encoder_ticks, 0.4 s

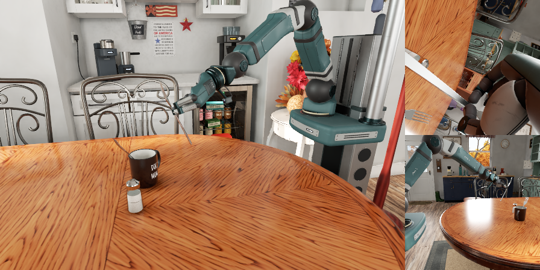R joints -28 30 92 -9 -76, 707 311 235, 88 -20 -43, 20 98 -4, 0, tips 18 36 106, 19 54 107, 7 44 65. Torso joints 489. Camera 747 982 395, -17 -93 -33, -98 19 -2
1735,2385,3095,1942,1186,0,18,36,106,19,54,107,7,44,65,489

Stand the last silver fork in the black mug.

1785,2513,2926,1917,1053,0,18,38,105,19,51,106,7,44,66,489
